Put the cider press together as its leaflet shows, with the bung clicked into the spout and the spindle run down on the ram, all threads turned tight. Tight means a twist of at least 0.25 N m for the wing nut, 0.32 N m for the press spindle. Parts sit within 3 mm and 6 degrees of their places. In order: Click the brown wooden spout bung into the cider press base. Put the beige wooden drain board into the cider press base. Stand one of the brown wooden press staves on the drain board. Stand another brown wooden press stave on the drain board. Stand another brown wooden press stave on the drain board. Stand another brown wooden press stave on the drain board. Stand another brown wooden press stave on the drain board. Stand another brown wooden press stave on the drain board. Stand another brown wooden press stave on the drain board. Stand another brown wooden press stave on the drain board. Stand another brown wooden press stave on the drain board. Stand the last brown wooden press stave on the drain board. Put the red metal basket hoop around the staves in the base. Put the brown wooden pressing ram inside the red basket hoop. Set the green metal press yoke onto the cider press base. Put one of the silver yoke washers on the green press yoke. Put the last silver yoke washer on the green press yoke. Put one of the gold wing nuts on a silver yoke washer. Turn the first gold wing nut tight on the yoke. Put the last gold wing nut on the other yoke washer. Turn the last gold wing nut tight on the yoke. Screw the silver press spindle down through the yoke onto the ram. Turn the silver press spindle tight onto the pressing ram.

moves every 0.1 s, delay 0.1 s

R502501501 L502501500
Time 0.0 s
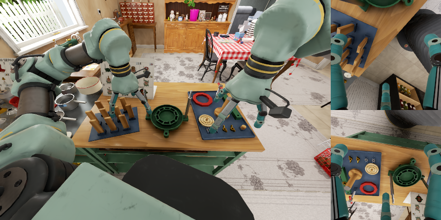C547 R554568304500600500408500538142t500418647i571541647m429541647e617531277 L468583331500600500593500462142t500582647i571459647m429459647e405548329 E522547

R502499501 L502498501
R502492501e493488505 L502492501e492492494
R501483500e493479505 L501482501e492483494
R501473501e493469505 L501473500e492474494
R501469500e493465504 L502469500e492470494
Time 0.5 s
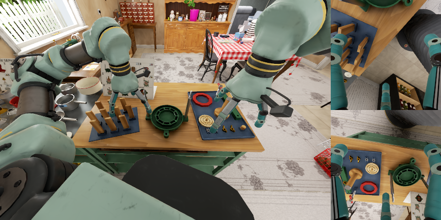C547 R554567304500600500408500538142t500418647i571541647m429541647e617530277 L468582331500600500593500462142t500582647i571459647m429459647e405547329 E522547

R502471501e493466504 L502471500e492471494
R502473501e493468504 L502473501e492472494
R502476501e493471505 L502476501e492475494
R502479501e494474506 L502478501e491477494
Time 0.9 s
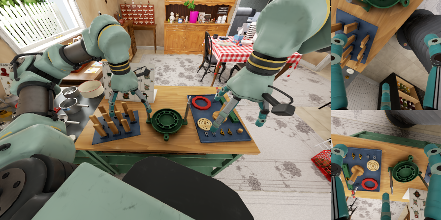C547 R554566304500600500408500538142t500418647i571541647m429541647e617529277 L468581331500600500593500462142t500582647i571459647m429459647e406547329 E522547

R502486501e494480507 L502485501e491482494
hold
hold
hold
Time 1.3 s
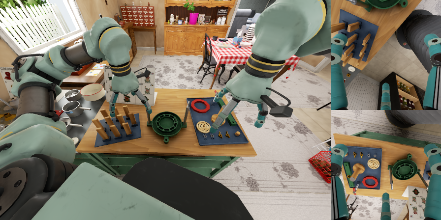C547 R554568304500600500408500538142t500418647i571541647m429541647e617531277 L469583331500600500592500462142t500582647i571459647m429459647e405548329 E522547

hold
hold
hold
R507506503t500508500i493496500m507496500 L495499499500497500500
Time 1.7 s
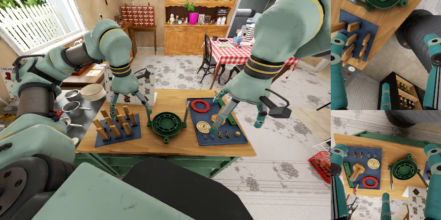C547 R554568304500600500408500538142t500418647i571541647m429541647e617531277 L468583331500600500592500462142t500582647i571459647m429459647e405548329 E522547

R513514507t500512500i490494500m510494500 L487497498500494500500
R525528514t500511500i491495500m509495500 L472493496500488500500
R535539520t500508499i491495499m509495499 L460490495500483501500
R545550525t500506500i491495500m509495500 L451488493500479501500
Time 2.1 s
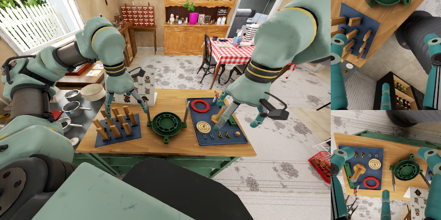C547 R558574307500600500408500538123t500431647i560535647m440535647e620533276 L463582330500600500595500470142t500582647i571459647m429459647e402548326 E522547

R551556529t500505500i491495500m509495500 L449488493500478501500
R554560530t500506500i490494500m510494500 L458490494499482500500
R555561531t500507500i490494500m510494500 L470493496499487500500
R555561531t500508500i490494500m510494500 L485497498
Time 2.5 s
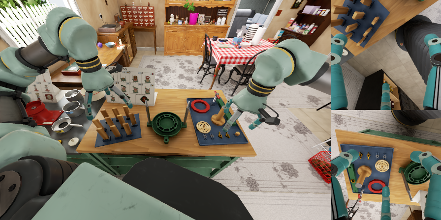C547 R574591316500600500408500538099t500439647i548528647m452528647e627544271 L447578328500600500600500492142t500582647i571459647m429459647e389547314 E522547

R555562532t500508500i490494500m510494500 L495499500500496501500
R554561531t500508500i490494500m510494500
R554562531t500508500i490494500m510494500
R554561531t500509500i489494500m511494500
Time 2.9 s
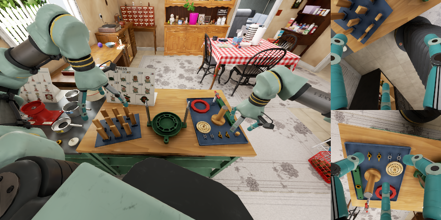C547 R590609325500600499408500538077t500448647i538522647m462522647e631555267 L444577327500600500600500497142t500582647i571459647m429459647e386547310 E522547

R554561531t500512500i490495500m510495500
R553561531t500512500i495497500m505497500
R552560531t500512500i497498500m503498500
R547557529t500503499i495497498m505497498
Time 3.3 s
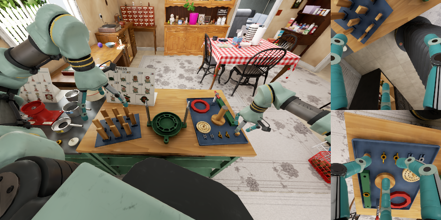C547 R610631336500600499408500538050t500463647i526515647m474515647e629565268 L443577327500600500600500497142t500582647i571459647m429459647e385547310 E522547

R541552525t500511496i484491493m516491493
R529540518t500502499i498499499m502499499
R518528512501500500500t500510498i492495497m508495497
R509515507t500498502i508505503m492505503
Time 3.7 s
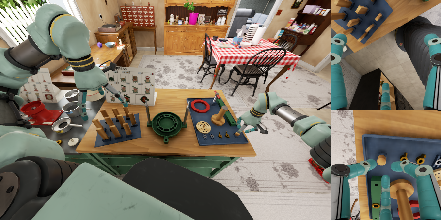C547 R622647342500600499408500538031t500471645i518511644m482511644e622574274 L443577327500600500600500497142t500582647i571459647m429459647e385547310 E522547

Rt500499502i507504503m493504503
R502504503
hold
R501502502
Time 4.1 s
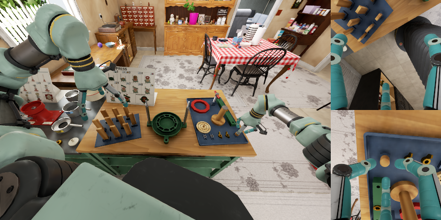C547 R624649344500600500408500538041t500471647i524514646m476514646e620576276 L443577327500600500600500497142t500582647i571459647m429459647e385547310 E522547

hold
hold
hold
L503502501
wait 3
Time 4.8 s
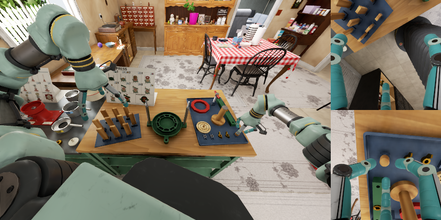C547 R623649344500600500408500538041t500471647i524514647m475514647e620576276 L444577327500600500600500497142t500582647i571459647m429459647e386547310 E522547

R502507502
R503514502
R503523502
R503528503
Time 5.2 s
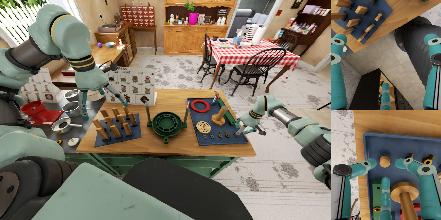C547 R624651344500600500408500538041t500471647i525514647m475514647e619577276 L444577327500600500600500497142t500582647i571459647m429459647e386547310 E522547

R502526503
R502521502
R502513502
hold
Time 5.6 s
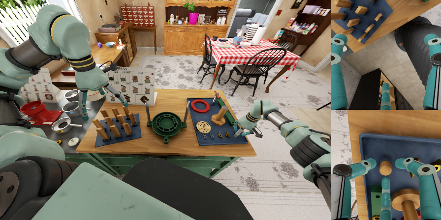C547 R624659344500600500408500538041t500471647i525514647m475514647e615582278 L444577327500600500600500497142t500582647i571459647m429459647e386547310 E522547

hold
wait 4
R503504503
hold
R503504503
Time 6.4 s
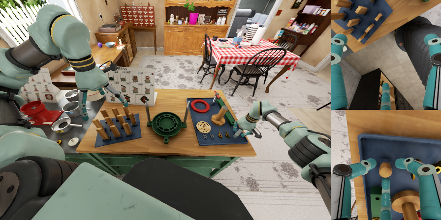C547 R624660344500600500408500538041t500471647i525514647m475514647e615582278 L444577327500600500600500497142t500582647i571459647m429459647e386547310 E522547

hold
hold
Rt500503500i498499500m502499500
Rt500511500i491494500m510494500
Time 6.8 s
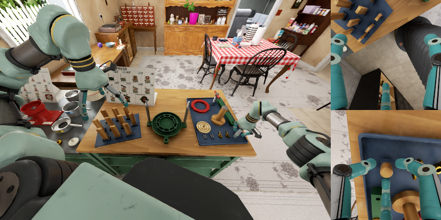C547 R624660344500600500408500538041t500471647i524514647m475514647e614583279 L444577327500600500600500497142t500582647i571459647m429459647e386547310 E522547

Rt500512500i490494500m511494500
Rt500502499i497498499m503498499
Rt500511495i486492493m514492493
Rt500518491i477487486m522487486
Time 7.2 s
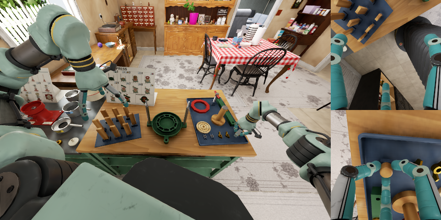C547 R624660344500600500408500538023t500480646i518510647m484509646e614583279 L444577327500600500600500497142t500582647i571459647m429459647e386547310 E522547

hold
Rt500517492i479488487
Rt500517491i478487486m521488486
R502498502t500518491m522487486
R502493502t500519490i477486485m523486485
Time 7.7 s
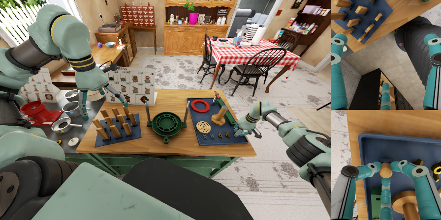C547 R624660344500600500408500538017t500483645i515509645m486508645e614583279 L444577327500600500600500497142t500582647i571459647m429459647e386547310 E522547

R500485500500499500500i476485484m523486484
R496478496500498500500t500520489i475485483m524485483
R486475485500494500500t500521488i474485482m525485482
R474476473500491501500t500522488i473484481m526484481
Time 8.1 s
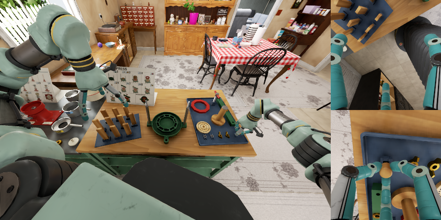C547 R624656344500600500407500537017t500483645i515509645m487508645e617580277 L444577327500600500600500497142t500582647i571459647m429459647e386547310 E522547

R461481460499486501500t500522487i473484480m527484480
R451486450499483501500t500523486i472483479m527483479
R445489444499481501500t500524486i471483479m528483479
R443490441500481501500t500524485i470482477m529483477
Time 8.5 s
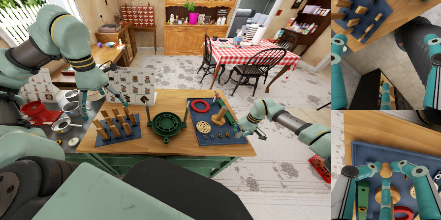C547 R612648333500600500403500525017t500484645i515509645m487508645e628576266 L444577327500600500600500497142t500582647i571459647m429459647e385547310 E522547

R445491443500481501500t500525485m530482477
R448492447499482501500t500526484i469481475m530482475
R459494458499485501500
R470496470499489501500 L503501501
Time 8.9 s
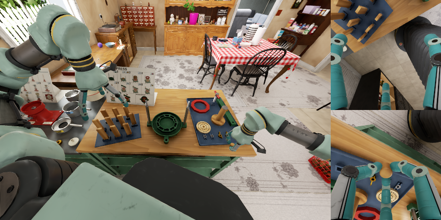C547 R594644314500600501400500503017t500484645i514509645m487508645e635574257 L444577327500600500600500497142t500582647i571459647m429459647e386547310 E522547

R484498483
hold
R499501498
hold
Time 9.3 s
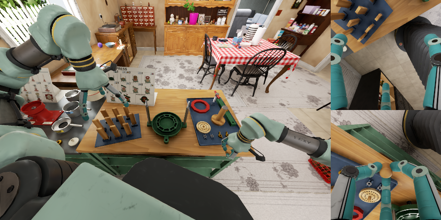C547 R586642306500600500400500494017t500484645i515509645m487508645e636574256 L444577328500600500600500497142t500582647i571459647m429459647e386547311 E522547

hold
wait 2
R500502500
hold
hold
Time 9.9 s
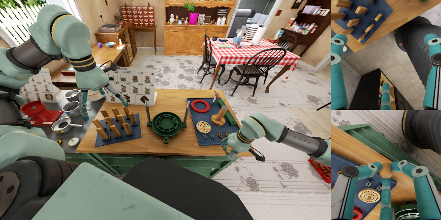C547 R586642306499600500400499494017t500484645i515509645m487508645e636574256 L444577328500600500600500497142t500582647i571459647m429459647e386547310 E522547

hold
R501501501
B499505506
B497516517
B494529532
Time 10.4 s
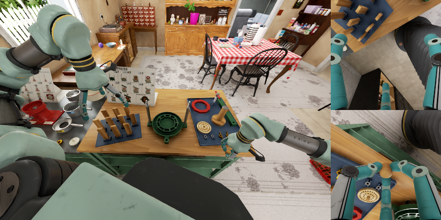C547 R585643306499600500400499494017t500484645i515509645m487508645e635574256 L444577328499600500600501497142t500582647i571459647m429459647e386547311 E522547

B491541545
B489550555
B488556561
B487557563
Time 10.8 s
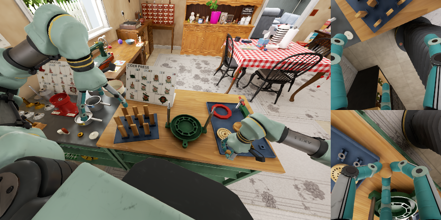C548 R585642303500600499400500494017t500484645i515509645m487508645e641573247 L444578325500600499600500498142t500582647i571459647m429459647e391546306 E522547

R507500491501500500500 B487554561
B488548554
B491539544
B494527530
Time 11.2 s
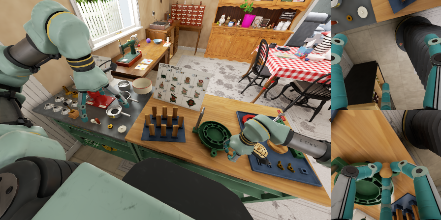C547 R588641302500600500400500494016t500484645i515509645m487508645e643573247 L446576324500600500600500497142t500582647i571459647m429459647e393545309 E522547

R503503501i469481476m530481476 B498514515
hold
hold
hold
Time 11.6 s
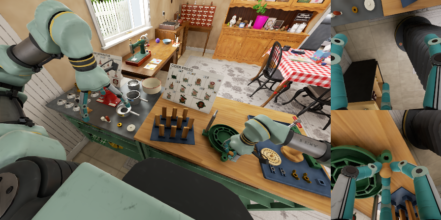C548 R589642302500600500400500494016t500484645i514509645m487508645e640573249 L447577324500600500600500497142t500582647i571459647m429459647e391545308 E522547

hold
hold
hold
hold
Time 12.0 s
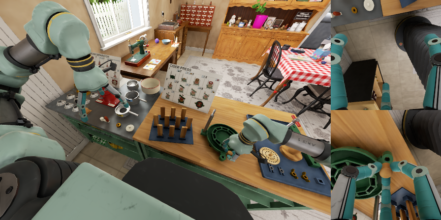C547 R587642303500600500400500494016t500484645i514509645m487508645e638573251 L445577324500600500600500497142t500582647i571459647m429459647e388546308 E522547

hold
hold
hold
hold
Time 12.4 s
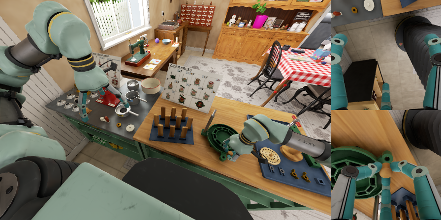C547 R587642303500600500400500494016t500484645i514509645m487508645e638573250 L446577324500600500600500497142t500582647i571459647m429459647e388546308 E522547

hold
L500501498 E499500
E486500
E459501
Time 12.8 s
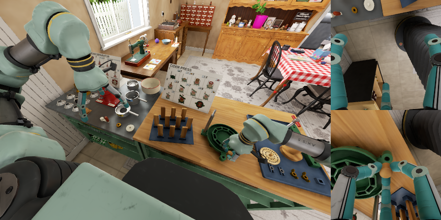C547 R587642303500600500400500494016t500484645i514509645m487508645e638573251 L445577324500600500600500498142t500582647i571459647m429459647e388546307 E522547

R502501498 E427501
E407502
E408502
E432501
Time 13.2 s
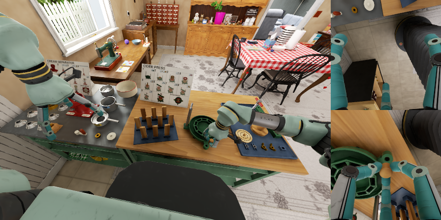C548 R563642323500600500406500466016t500484645i514509645m487508645e627573287 L421577305500600500597500525142t500582647i571459647m429459647e370546273 E506547

hold
hold
hold
hold
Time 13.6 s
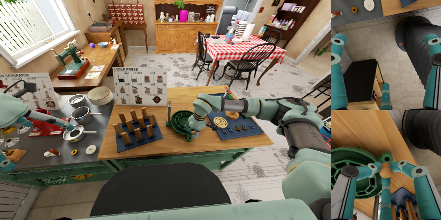C547 R545642332500600500413500450016t500484645i514509645m487508645e614573309 L408577289500600500591500542142t500582647i571459647m429459647e365546248 E496547

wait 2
R499504499500499500500
R498507499500497500500
R496512499500495500500
R495514499500494500500
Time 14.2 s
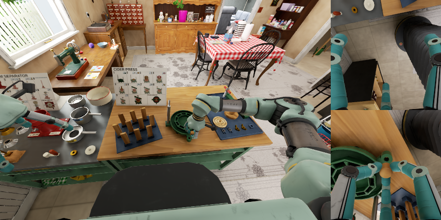C547 R544643333500600500414500448016t500484645i514509645m487508645e614573309 L408577289500600500591500542142t500582647i571459647m429459647e365546248 E496547

R496514499501495500500
R497511499
hold
hold
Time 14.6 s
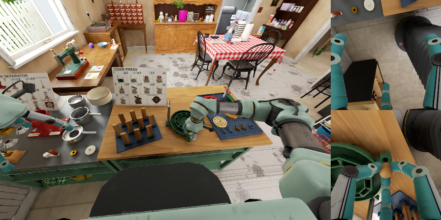C547 R543647332500600500417500444016t500484645i514509645m487508645e612576310 L408577289500600500591500542142t500582647i571459647m429459647e365546248 E496547

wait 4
R502501498
hold
Rt500527483i470481476m529480475
hold
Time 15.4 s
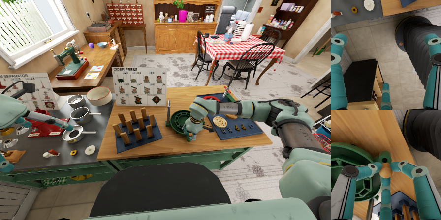C547 R543647332500600501417501444016t500484645i514509645m487508645e612576310 L408577289500600500591500542142t500582647i571459647m429459647e365546248 E496547

hold
R502503499
R502506500499500500500
R502511501
R502514501499499499500
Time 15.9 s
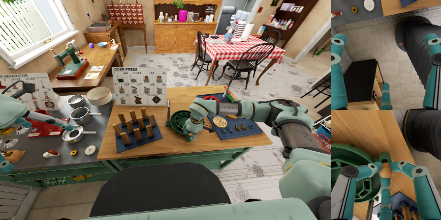C547 R543648332500600500417500444016t500484645i514509645m487508645e612576310 L408577289500600500591500542142t500582647i571459647m429459647e365546248 E496547

R502514500
R502513500
R501511500500500500500
R501511500
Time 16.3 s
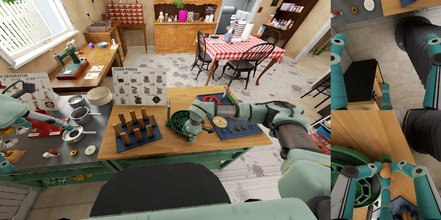C547 R543652333501600500418501443016t500484645i514509645m486508645e611578310 L408577289500600500591500542142t500582647i571459647m429459647e365546248 E496547

R502512499
R502513498
R502513498
R502513498
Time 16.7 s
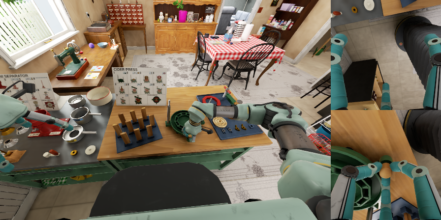C547 R543654333501600500418501443016t500484645i514508645m487508644e610580310 L408577289500600500591500542142t500582647i571459647m429459647e365546248 E496547

Ri471481478m529481477
Rt500526484i469482476m531482476
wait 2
R502508498
R502506498
R502504498
R502501498
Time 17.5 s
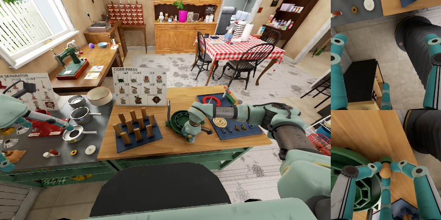C547 R543655333501600500418501443016t500484645i514508645m487508644e610580310 L408577289500600500591500542142t500582647i571459647m429459647e365546249 E496547

R502499498
R502498498
L503500498
hold
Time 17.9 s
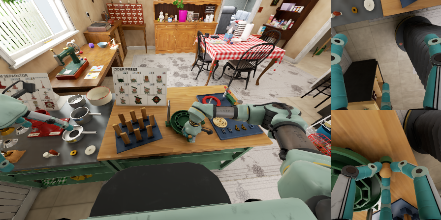C548 R543655332501600499418501443016t500484645i514509645m487508645e610580309 L408577289500600500591500542142t500582647i571459647m429459647e365546248 E496547

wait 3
Rt500520489i475485482m525485482
Rt500507497i491494495m509495495
Rt500499500i501500500m499500500
Rt500498500i502501500m499501500
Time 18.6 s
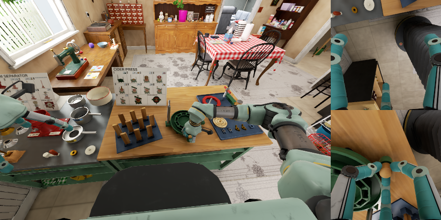C548 R543654332501600500418501443018t500483646i515509645m485509645e611580309 L408577288500600500591500542142t500582647i571459647m429459647e365546247 E496547

Rt500497500i502501500m498501500
Ri502501500
hold
hold
R501500500
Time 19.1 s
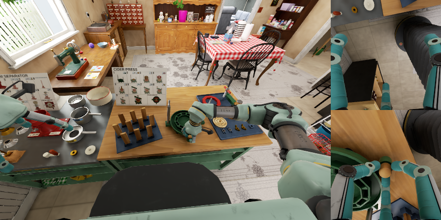C547 R543654332501600499418501443025t500479646i517511646m483510646e611580309 L408577289500600500591500542142t500582647i571459647m429459647e365546248 E496547

R501497500
R504492500500501500500
R512486500500505500500m499501500
R524480502500509500500t500499500i502501500m498501500
R541478503500516500500m499501500
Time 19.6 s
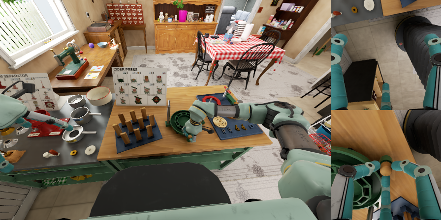C547 R544652333501600499417501444026t500479646i517511646m482511646e612578309 L408577288500600500591500542142t500582647i571459647m429459647e365546248 E496547

R556478505500521501500t500499500
R566481509500526501500t500498500m499500500
R571484513501528500500t500498501i501500501
R571490521501529500500i501500501
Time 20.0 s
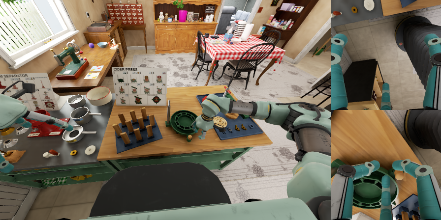C547 R559644334501600499407500463029t500478646i519512646m481511646e624573301 L408577288500600500591500542142t500582647i571459647m429459647e365546248 E496547

R569495528501530500500m499501501
R565500536500530500500
R560504543500530500500e497495505
R555509550500529500500
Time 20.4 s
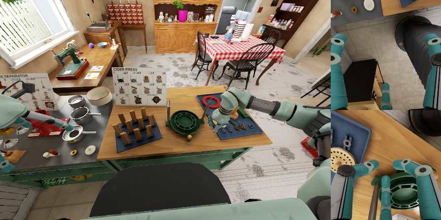C547 R582641343500600500400500497032t500476647i520512647m479512647e632571292 L408577289500600500591500542142t500582647i571459647m429459647e364546248 E496547

R550512554501528500500
R543515551501526500500
R535516544501522500500
R524515531501516500500
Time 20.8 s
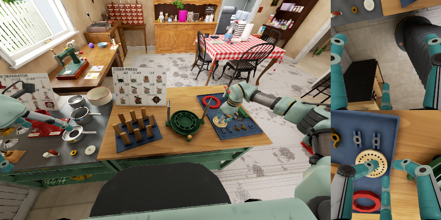C547 R597644358500600500403500525032t500476647i520512647m479512647e629571296 L408577289500600500591500542142t500582647i571459647m429459647e364546248 E496547

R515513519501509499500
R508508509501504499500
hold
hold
